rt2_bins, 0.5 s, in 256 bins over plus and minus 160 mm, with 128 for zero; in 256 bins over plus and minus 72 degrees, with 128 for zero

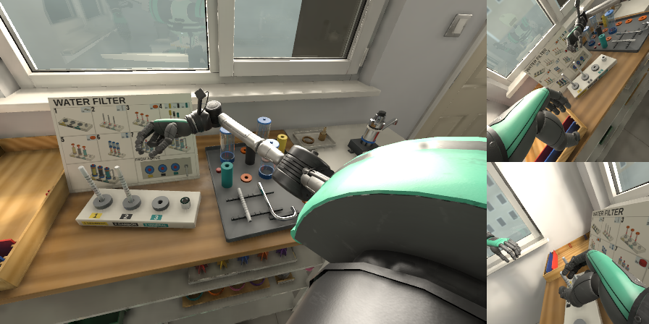R 572 -206 201, -35 86 -37, 90 42 13, 21, tips 15 29 124, 23 65 125, 6 65 125, -10 41 65, -22 40 58. L 496 154 262, -1 -1 -100, -58 81 0, 50, tips 15 -14 124, 21 -79 125, 4 -79 125, -12 -80 122, -27 -82 109. Base. Head -45 37. Camera 93 -62 541, 52 -57 -64, -71 -70 5

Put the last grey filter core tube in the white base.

0 77 87 104 102 107 142 199 128 128 128 128 128 128 128 128 128 128 127 129 129 127 129 128 128 128 128 128 128 122 128 128 128 128 128 128 128 128 128 128 128 128 128 128 128 128 128 128 128 128
